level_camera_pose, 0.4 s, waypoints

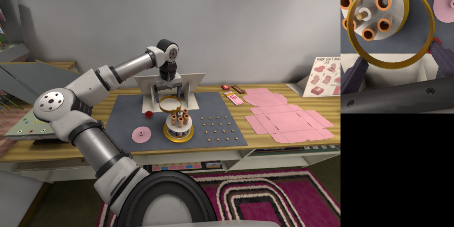R -11 379 447, 0 100 0, -95 0 -32, 99. Base. Head -3 48. Camera 614, 0 74 67, 100 0 0
R497595362500600500405500468099 B500500500 E500500

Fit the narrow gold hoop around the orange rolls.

R510600358500600500405500468098
